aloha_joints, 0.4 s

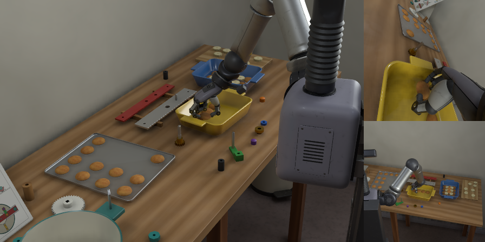R joints 157 32 -35 119 68 -28 -135, 393 -339 31, 0 0 -100, 90 44 0, 19, tips 13 17 90, 14 60 91, 6 37 56, -8 35 50. Torso joints 748. Base. Camera 17 1021 822, 27 -83 -49, -95 -30 -3
[2.737, 0.562, -0.617, 2.076, 1.179, -0.482, -2.361, 0.23, 0.013, 0.017, 0.090, 0.014, 0.060, 0.091, 0.006, 0.037, 0.056, -0.008, 0.035, 0.050, 0.748, 0.000, 0.000, 0.000]

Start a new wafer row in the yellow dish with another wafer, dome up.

[2.683, 0.656, -0.569, 2.045, 1.225, -0.424, -2.455, 0.19, 0.013, 0.018, 0.090, 0.014, 0.057, 0.090, 0.006, 0.037, 0.056, -0.008, 0.035, 0.051, 0.747, 0.000, 0.000, 0.000]
